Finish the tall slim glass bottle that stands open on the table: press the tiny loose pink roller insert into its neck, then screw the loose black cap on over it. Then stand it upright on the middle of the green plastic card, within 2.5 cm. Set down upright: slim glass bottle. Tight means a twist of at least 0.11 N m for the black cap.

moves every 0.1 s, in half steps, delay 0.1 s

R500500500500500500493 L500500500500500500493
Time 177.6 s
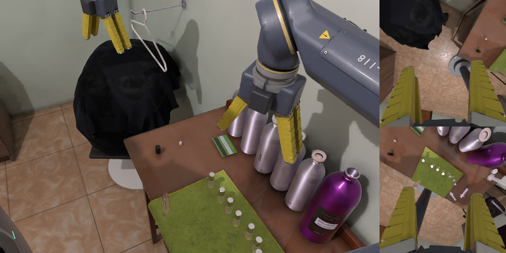C545 R535608347500600500582500442110e578559274 L441618451500600500582500442110e357575436

R496508499504494499500 L508506496
R488520498512486502484 L518514491500502500476
R482532496518478502500 L534528480500504500500
R478538495522474503474 L552542471500504500460
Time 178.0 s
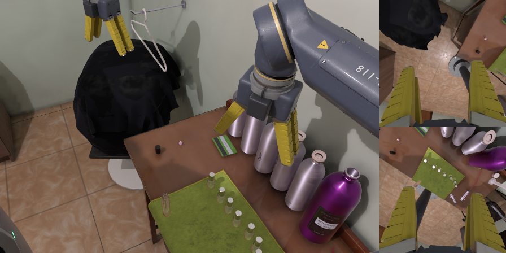C545 R533611347499600505585504448106e579561272 L443620450500600500581500442108e359576436

R474540496525472502500 L565556463500506500463
R474542496525472502485 L573562459500506500460
R474540496525470502500 L575562458500506500468e571550496
R474540496524470504487 L578562456500506500461e574554493
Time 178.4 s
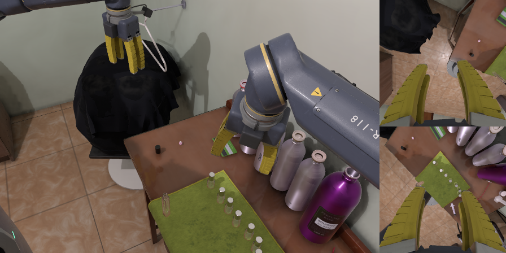C545 R527620346494597524595513471075e580573262 L459633441500600500579500438051e374585437

R475540494524470504500 L578562456501506498500
R475542494525472502486 L578562456501506498483
R475540494527472502500 L575564458501508498500
R474540496526470504487 L577564458501508498500
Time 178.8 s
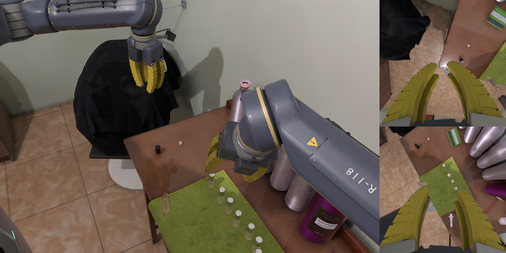C545 R522628345487592536598517491056e579581255 L473645434500600500576500435022e386593435

R474540496524470504500e492532449 L575564459502506501500e575552472
R475540494525472502488e495516452 L575564459502506501500
R475540494525472502500e496508454 L570570460501506498500
R475540494525470502500e496506456 L563578464501506498500
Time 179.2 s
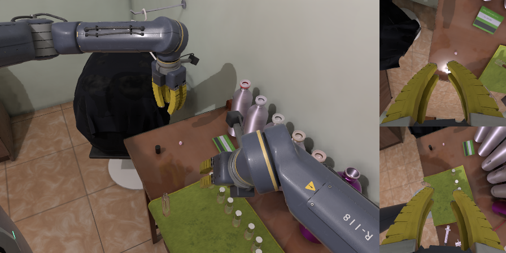C545 R517636344477585548597518515038e578587244 L489659425499600500573501431022e402603430

R475540494524470504500e499498466 L549584474501506498500
R473542493524470504500e504476480 L533586482
R472540495526470504500e511452499 L518572491
R476540496525472502500e515440518 L507552498
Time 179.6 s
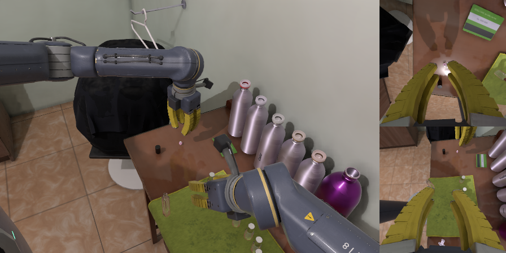C545 R511645343464575556591515539038e578586238 L498676420499600499571500429022e412614422

R478538495525472502500e514442534 L502526501
R476538496524470504500e511450548 L498510499
R477538499524470504500e508458559
R478536501523472501500e503470566
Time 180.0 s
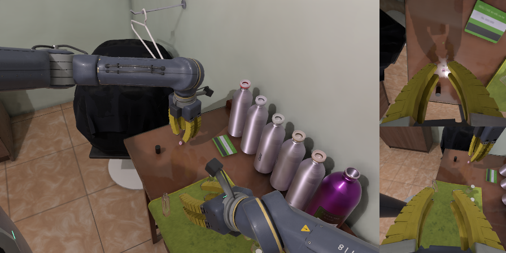C545 R506653342450563559580508559038e580576244 L499681419500600500571500429022e413619419

R476538503521476501500 L499500502
R473540504515480501500
R470550509508488501500
R465560518
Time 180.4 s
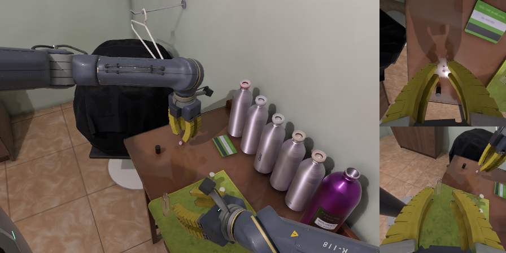C545 R500663343439555558569500572038e580577257 L499681420500600500571500429022e413619419

R468558519
R477544518
R488524511
R496510505
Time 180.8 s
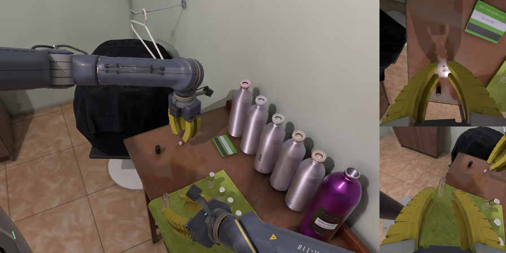C545 R495672347439554558569500573038e577588260 L499681420500600500571500429022e413619419

hold
hold
hold
R498500499 L500502500
R489506507 L499512497
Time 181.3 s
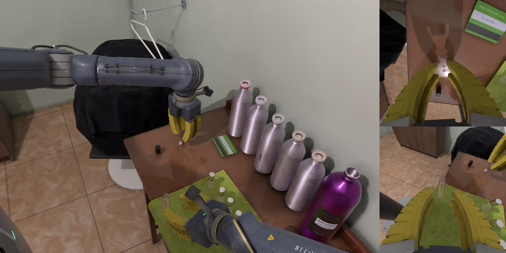C545 R495672347439555558569500572038e577589260 L499681420500600500571500429022e413619419

R480514515 L497522495
R475520519 L497526495
R476520522 L499524496
R477520518 L501522498
